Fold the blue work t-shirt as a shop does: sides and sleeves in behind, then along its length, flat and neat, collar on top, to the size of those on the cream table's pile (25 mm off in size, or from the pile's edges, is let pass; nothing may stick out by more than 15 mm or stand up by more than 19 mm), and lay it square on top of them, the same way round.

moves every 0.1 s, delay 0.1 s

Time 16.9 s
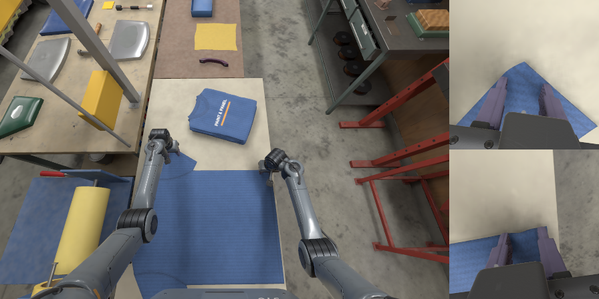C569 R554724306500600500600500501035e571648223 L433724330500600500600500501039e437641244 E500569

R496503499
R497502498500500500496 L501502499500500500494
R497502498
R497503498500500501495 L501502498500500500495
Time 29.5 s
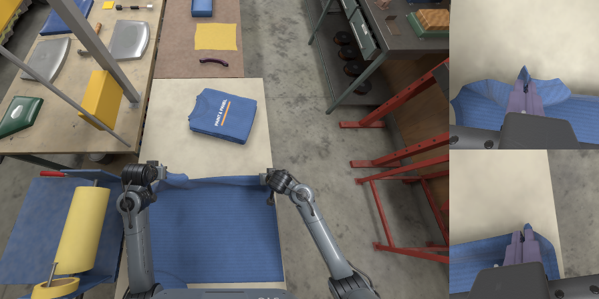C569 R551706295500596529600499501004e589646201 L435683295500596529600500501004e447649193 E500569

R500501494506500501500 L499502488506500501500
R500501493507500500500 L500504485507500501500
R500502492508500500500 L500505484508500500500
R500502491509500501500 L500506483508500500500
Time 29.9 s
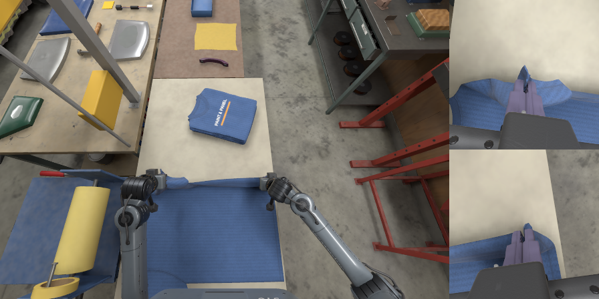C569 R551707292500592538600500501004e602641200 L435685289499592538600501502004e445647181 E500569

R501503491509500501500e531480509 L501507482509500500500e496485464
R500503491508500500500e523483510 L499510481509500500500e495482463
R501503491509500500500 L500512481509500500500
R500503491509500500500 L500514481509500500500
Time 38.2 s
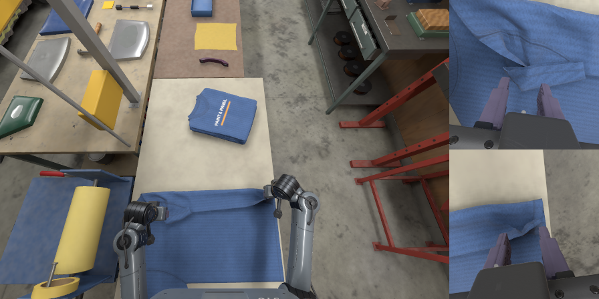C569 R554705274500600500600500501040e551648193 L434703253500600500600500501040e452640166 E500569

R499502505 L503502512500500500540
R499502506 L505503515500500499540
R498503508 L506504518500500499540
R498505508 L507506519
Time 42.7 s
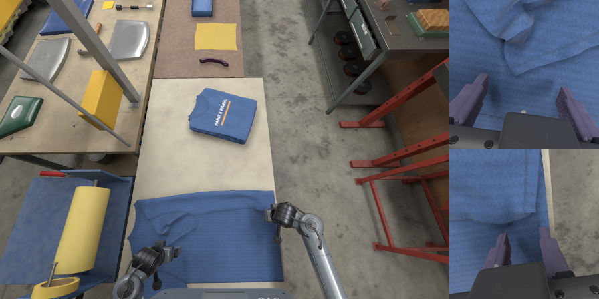C569 R555717252500600499600500502040e581642175 L440717217500600500600500501094e421617141 E500569

L498502509500506500500
L498503510500507501500
L498504509499507501500
L498505507499506500500
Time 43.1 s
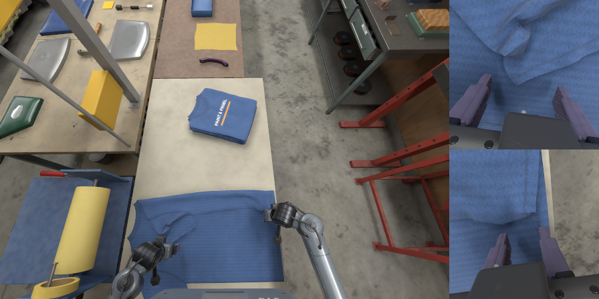C569 R555717252500600500600500502040e581642175 L439718221500600500600500492085e419620144 E500569

L499506506500506500500
L499507506500506500500
L498508506500505500500
L500507504500504500500
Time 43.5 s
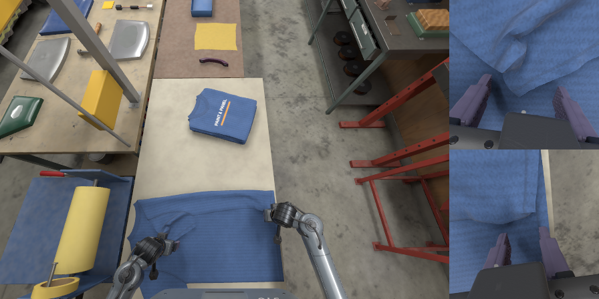C569 R555717252500600500600500502040e581642175 L438720224499600499599500483085e419623147 E500569

L500505502
L499503500500501500500
L500501500
hold
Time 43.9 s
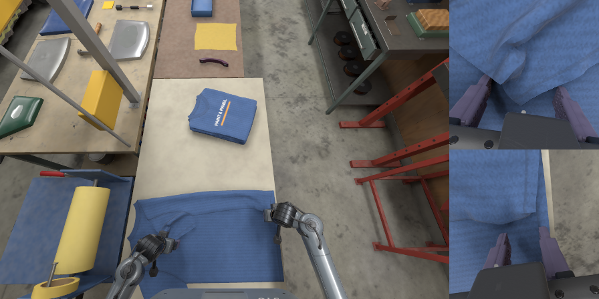C569 R555717252500600500600500502040e581642175 L438723225499600500598500479085e418624149 E500569

hold
hold
L500501500500500500490
hold
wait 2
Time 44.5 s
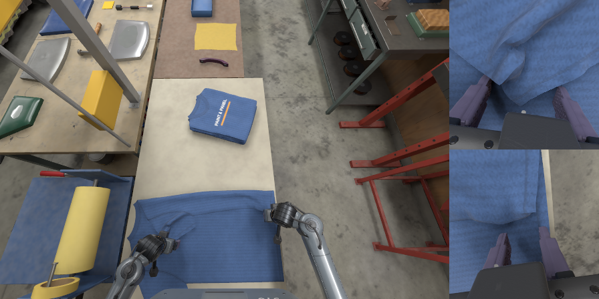C569 R555717252500600500600500502040e581642175 L438723225499600500598500479085e417624149 E500569

L500500500500500500490
hold
L500500500500500500490
hold
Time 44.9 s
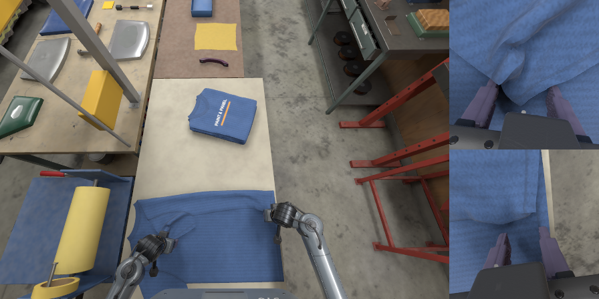C569 R555717252500600500600500502040e581642175 L438723225500600500598500479065e417624149 E500569

hold
hold
L500500500500500500490
hold
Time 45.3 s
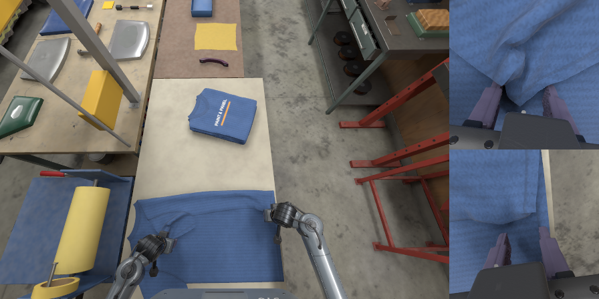C569 R555717252500600500600500502040e581642175 L438723225500600500598500479048e417624149 E500569

hold
hold
L500500500500500500490
hold
hold
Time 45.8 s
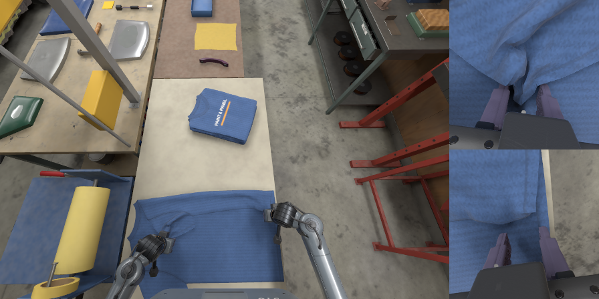C569 R555717252500600500600500502040e581642175 L438723225500600500598500479035e417624149 E500569

hold
L500500500500500500490
hold
hold
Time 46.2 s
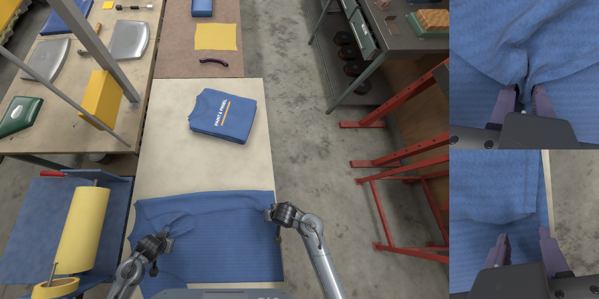C569 R555717252500600500600500502040e581642175 L438723225500600500598500479025e417624149 E500569

hold
L500500501500500500490
hold
hold
hold
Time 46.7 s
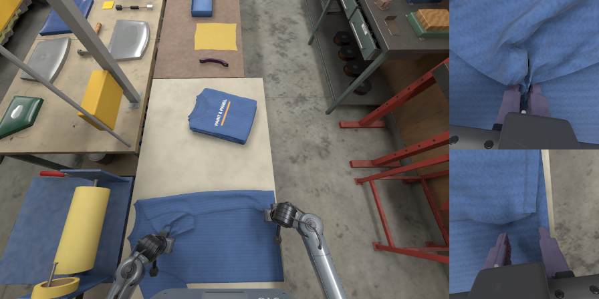C569 R555717252500600500600500502040e581642175 L438723225500600500598500479015e418625149 E500569

L500500499500500500493
L500500500500500500493
L499500500500500500495
hold
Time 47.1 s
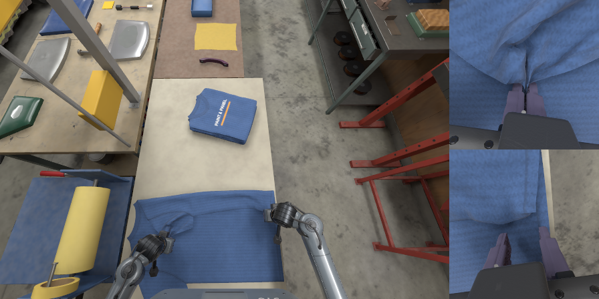C569 R555717252500600500600500502040e581642175 L438723225500600500598500479007e417625149 E500569

hold
hold
hold
hold
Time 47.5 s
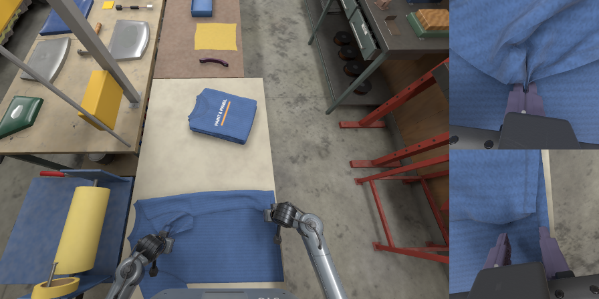C569 R555717252500600500600500502040e581642175 L438723225500600500598500479005e418625149 E500569

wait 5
Le490499503
Le476498509
L500500501e469498514
Le468498516
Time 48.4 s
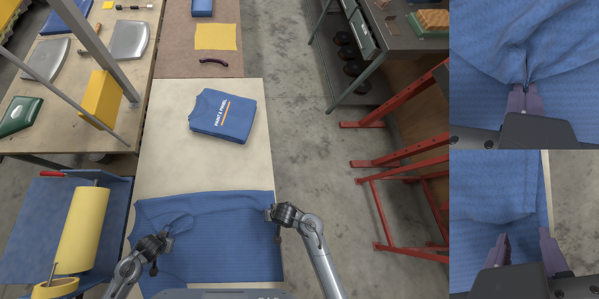C569 R555717252500600499600500502040e581642175 L438723225499600500598501479005e412624151 E500569

Le469497518
Le469496520
Le470496522
Le472496524
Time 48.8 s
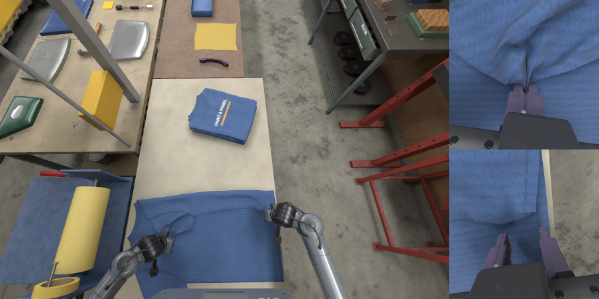C569 R555717252500600500600500502040e581642175 L438723225499600500598501479005e398623160 E500569

Le473496526
Le475495527
Le477495528
Le479495529
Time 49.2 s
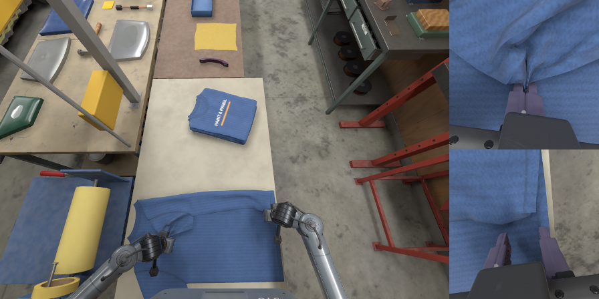C569 R555717252500600500600500502040e581642175 L438723225499600500598501479005e386621171 E500569

Le481495529
Le483494529
Le485494528
Le488494527
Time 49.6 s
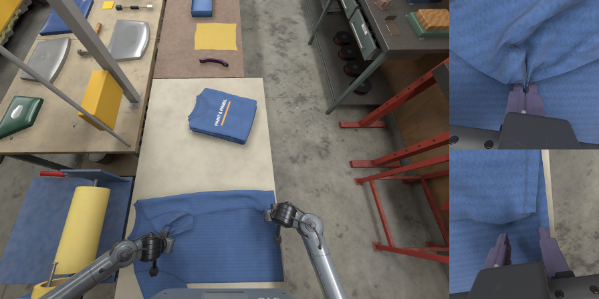C569 R555717252500600500600500502040e581642175 L438723225499600500598501479005e377618185 E500569

Le489494527
Le491495526
L500500500e492495525
Le494495524
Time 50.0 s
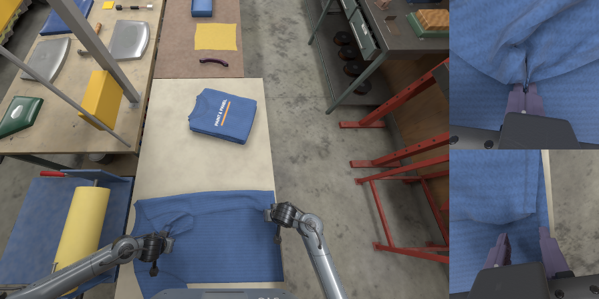C569 R555717252500600500600500502040e581642175 L438723225499600500598501479005e373616196 E500569

Le495495523
Le496495523
Le497495523
Le498496522
